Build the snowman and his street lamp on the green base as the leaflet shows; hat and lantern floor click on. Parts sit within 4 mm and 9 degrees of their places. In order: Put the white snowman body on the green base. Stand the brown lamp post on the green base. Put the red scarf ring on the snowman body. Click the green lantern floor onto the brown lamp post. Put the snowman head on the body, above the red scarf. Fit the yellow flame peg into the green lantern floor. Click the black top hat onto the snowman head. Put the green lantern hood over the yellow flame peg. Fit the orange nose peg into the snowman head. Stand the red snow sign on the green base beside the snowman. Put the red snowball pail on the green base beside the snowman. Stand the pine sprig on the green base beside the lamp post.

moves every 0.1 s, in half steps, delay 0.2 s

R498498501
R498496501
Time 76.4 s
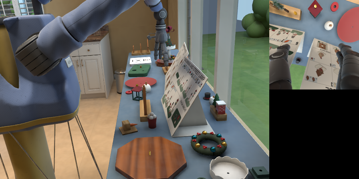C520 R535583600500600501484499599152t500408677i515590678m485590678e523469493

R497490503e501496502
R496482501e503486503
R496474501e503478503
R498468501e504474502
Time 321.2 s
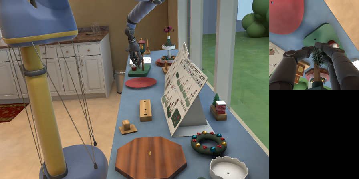C520 R500613716519597515438500578000t500490676i515510678m485507677e532488615

R498498501
R490492495
R476480484
R468474469
R469478455
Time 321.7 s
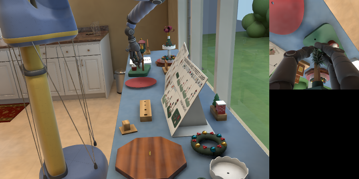C520 R499612715518597515438500578000t500491676i515510678m485507677e533487615

R478484435498502501500e503488445
R487490414497502503500e503486418
R495494399497500503500e496490398
R497498395495500504500e493494387
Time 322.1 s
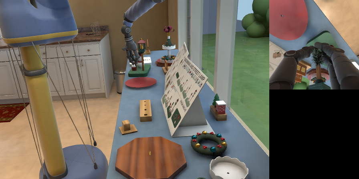C520 R494608705518597515438500578000t500491676i515510678m485507677e533485608

R498498393497500505500e485490381
R499498395497500505500
R502496395494500505500
R502496395494500505500
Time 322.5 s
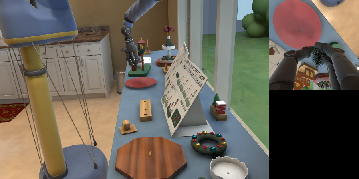C520 R493608682516598513438499578000t500491676i515510678m485507677e531483585

R504494394495500504500e460484374
R505494393495500504500e456476372
R505492395495500507500e448476378
R505492395495500507500e440480381
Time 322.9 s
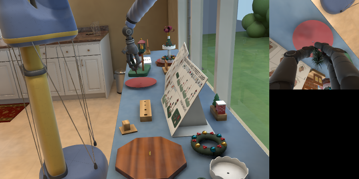C520 R494607658512599510438500578000t500491676i515510678m485507677e525480558

R507492394494500505500e437478383
R505492395494500505500e432478387
R508490396494500505500e426480392
R508490396494500505500e423478398
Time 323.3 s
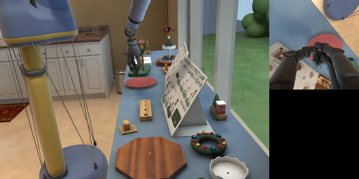C520 R496606634508599507438499578000t500491676i515510678m485507677e512475533

R508490396494500505500e419478403
R508492396494500505500e416482409
R507494394494502505500e413486414
R507492394495502504500e411484424
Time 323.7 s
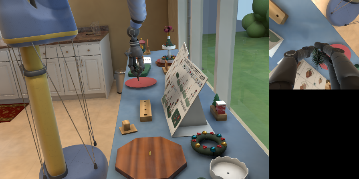C520 R499605611504600504438500578000t500491676i515510678m485507677e496470511

R508492396495500504500
R506494397494500505500i500495498
R508498396494500505500
R509500394495500504500
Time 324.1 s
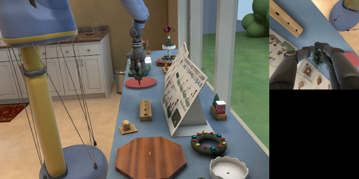C520 R501604587500600501438500579000t500491676i515510678m485507677e476467494

R508500396495500504500
R505502395495500504500e430494465
R505504395495500504500e434500469
R505506395495500504500
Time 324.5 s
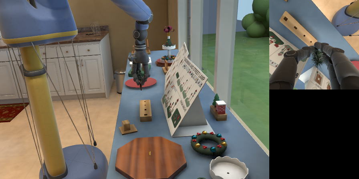C520 R503604563496600498438500578000t500491676i515509677m485507677e459464483

R505508395495500504500
R507512394494500502500
R505516401494500502500
R502520416
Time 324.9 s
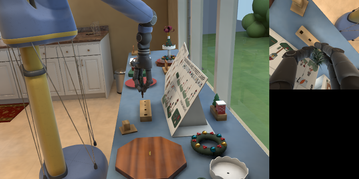C520 R504606539492600495438499578000t500491676i515509677m485507677e446463477

R500526439
R499534472
R499530493498500501500e518512508
hold
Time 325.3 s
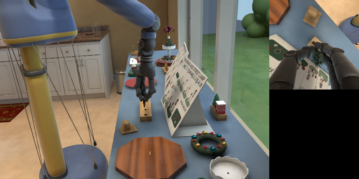C520 R505611520491599493438500578000t500491676i515509677m485507677e441462475

hold
hold
R497496500
R497504500502500496500
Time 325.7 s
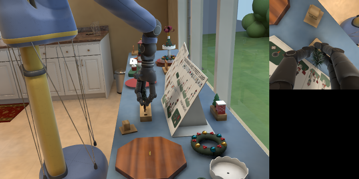C520 R506616519490599493438500578000t500491676i515509677m485507677e443463476

R498516501506500492500
R497518503506500492500
R497512503
R500508503
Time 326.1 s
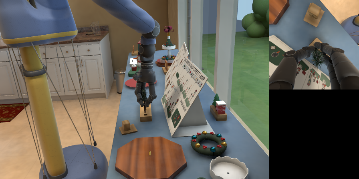C520 R506617519493600495438500578000t500491676i515509677m485507677e442463476

R498510501
R498510501
R497512503
R496512501
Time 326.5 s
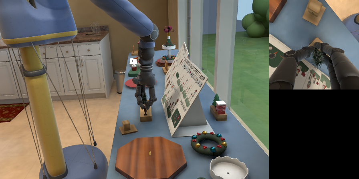C520 R506621519494600496438500578000t500491676i515509677m485507677e443463476

R497510500
R498508501
R498506501
R497502500
